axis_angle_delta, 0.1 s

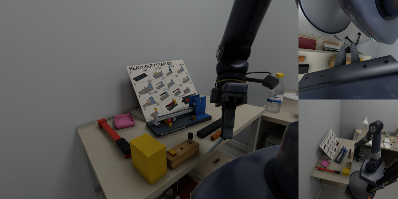R 251 -12 109, -33 36 -87, -72 51 48, 14. Camera 24 268 318, 90 -31 -31, -35 -93 -8

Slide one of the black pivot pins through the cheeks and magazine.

position: 1.8 -3.2 -1.1; rotation: 0.35 -0.51 -0.79 16.5; gripper: 0.0
